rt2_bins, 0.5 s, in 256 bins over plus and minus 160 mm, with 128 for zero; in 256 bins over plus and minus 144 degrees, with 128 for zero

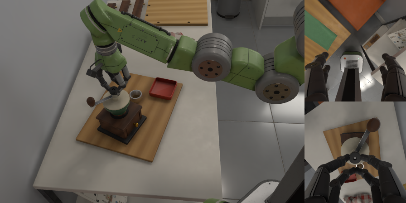R 406 -598 204, -1 0 -100, 38 -93 0, 20, tips 20 -18 146, 18 18 146, -18 5 145, -18 -4 145. L 512 -57 147, 0 0 -100, 0 -100 0, 126, tips 18 74 147, 18 -74 147, -18 -74 147, -18 74 147. Base. Camera 644 -6 832, -35 -56 -76, -80 59 -7

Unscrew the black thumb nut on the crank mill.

0 130 124 128 128 128 143 244 128 128 128 128 128 128 128 128 128 128 128 128 128 128 128 128 128 128 0 128 128 128 128 128 128 128 128 128 128 128 128 128 128 128
